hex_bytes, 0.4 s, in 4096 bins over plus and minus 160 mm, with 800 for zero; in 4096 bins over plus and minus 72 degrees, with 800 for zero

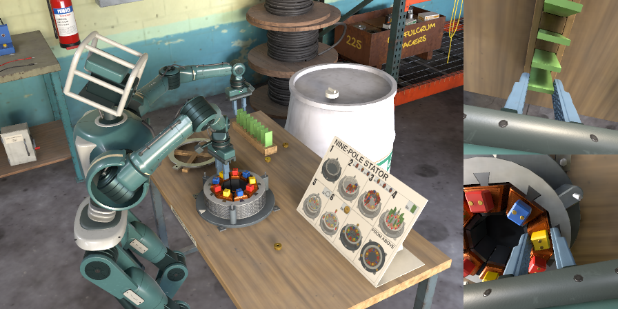R -86 1034 1528, 0 100 0, -60 0 80, 30. L -17 1037 2034, 1 100 0, -88 1 -47, 33. Base. Camera 1130, -3 53 85, 100 5 0

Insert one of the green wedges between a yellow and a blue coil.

84277458F800800800BB07FE7F45557FF7F2800C0F800800800
